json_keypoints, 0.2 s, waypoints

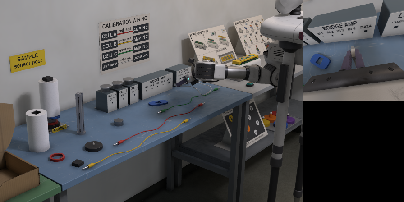R 819 10 927, 81 12 -57, 14 -99 -1, 13. Base. Camera -752 2062 1759, 62 -71 -34, -76 -66 0
{"arm": {"points": [721.5, -4.4, 995.8, 816.5, 25.9, 927.0, 821.1, -6.4, 926.8]}, "base": [0.0, 0.0, 0.000]}

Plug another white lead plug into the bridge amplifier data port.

{"arm": {"points": [783.5, -34.9, 977.2, 882.3, -25.6, 908.9, 882.1, -46.1, 908.9]}, "base": [0.1, -0.3, 0.000]}
